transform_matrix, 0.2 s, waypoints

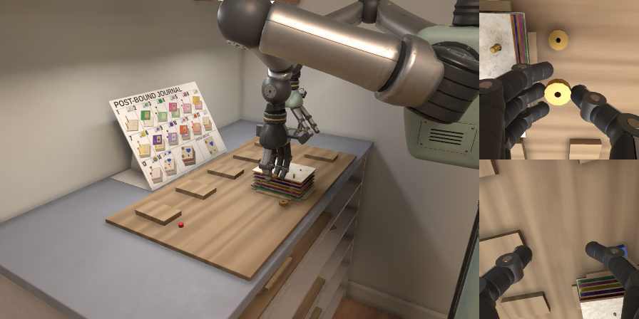R 537 -215 992, 0 0 -100, -99 13 0, 52, tips 0 -36 145, 23 103 129, 0 34 147, -23 103 129. L 442 99 962, -1 1 -100, 7 100 1, 23, tips 0 20 145, 23 -15 146, 0 -21 147, -23 -16 146. Base. Camera 49 948 1373, 47 -80 -37, -86 -51 1
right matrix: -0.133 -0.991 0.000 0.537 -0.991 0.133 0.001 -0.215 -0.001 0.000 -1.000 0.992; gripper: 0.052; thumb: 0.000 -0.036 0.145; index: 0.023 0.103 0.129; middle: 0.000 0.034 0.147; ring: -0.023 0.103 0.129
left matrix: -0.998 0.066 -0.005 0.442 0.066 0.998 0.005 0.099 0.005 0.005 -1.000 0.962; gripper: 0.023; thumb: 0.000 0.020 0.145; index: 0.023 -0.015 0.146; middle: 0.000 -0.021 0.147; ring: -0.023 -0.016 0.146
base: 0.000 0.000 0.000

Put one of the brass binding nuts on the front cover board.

right matrix: -0.133 -0.991 0.000 0.537 -0.991 0.133 0.002 -0.215 -0.002 0.000 -1.000 0.992; gripper: 0.053
left matrix: -0.952 -0.306 0.001 0.495 -0.306 0.952 0.005 0.041 -0.002 0.004 -1.000 0.990; gripper: 0.007; thumb: 0.000 0.018 0.144; middle: 0.000 -0.015 0.146
